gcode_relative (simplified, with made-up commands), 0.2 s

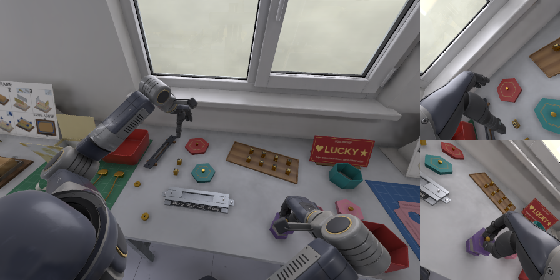R 388 -104 89, 0 2 -100, 96 29 0, 5, tips 15 35 124, 25 55 126, 6 56 125, -10 42 57, -22 41 52. L 558 347 199, 0 0 -100, -99 -10 0, 96, tips 15 12 123, 21 -106 124, 4 -106 125, -13 -107 122, -28 -104 102. Base. Camera 110 35 606, 68 30 -67, 40 -92 0

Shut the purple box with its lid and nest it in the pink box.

T1 G91 G1 X-0.3 Y-0.6 Z-19.6 A0.9 B-0.4 C-1.3 S0.0
